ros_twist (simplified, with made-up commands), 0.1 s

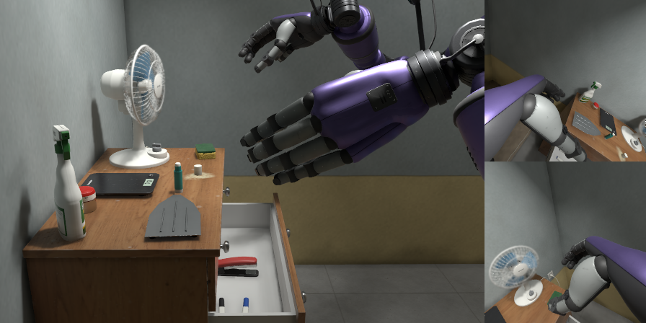R 798 -567 671, 72 9 -69, 27 -95 16, 113, tips 26 7 218, 41 146 220, 11 147 219, -17 70 116, -38 68 104. L 751 178 630, 43 -75 -50, -80 -57 17, 168, tips 26 18 216, 37 -182 218, 7 -183 219, -22 -184 213, -49 -181 180. Camera 869 1065 858, -2 -95 -32, -100 2 1

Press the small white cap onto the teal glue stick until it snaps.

right_twist: {linear: {x: 0.108, y: 0.100, z: -0.172}, angular: {x: -0.09, y: 0.42, z: 0.14}}
right_gripper: {position: 0.093}
right_thumb: {thumb_x: -0.001, thumb_y: 0.030, thumb_z: 0.001}
right_index: {index_x: 0.000, index_y: -0.035, index_z: 0.000}
right_middle: {middle_x: 0.000, middle_y: -0.040, middle_z: 0.000}
right_ring: {ring_x: 0.000, ring_y: 0.000, ring_z: 0.000}
right_little: {little_x: 0.000, little_y: 0.000, little_z: 0.000}
left_twist: {linear: {x: 0.000, y: 0.000, z: 0.000}, angular: {x: 0.00, y: 0.00, z: 0.00}}
left_gripper: {position: 0.168}
left_thumb: {thumb_x: 0.000, thumb_y: 0.000, thumb_z: 0.000}
left_index: {index_x: 0.000, index_y: 0.000, index_z: 0.000}
left_middle: {middle_x: 0.000, middle_y: 0.000, middle_z: 0.000}
left_ring: {ring_x: 0.000, ring_y: 0.000, ring_z: 0.000}
left_little: {little_x: 0.000, little_y: 0.000, little_z: 0.000}
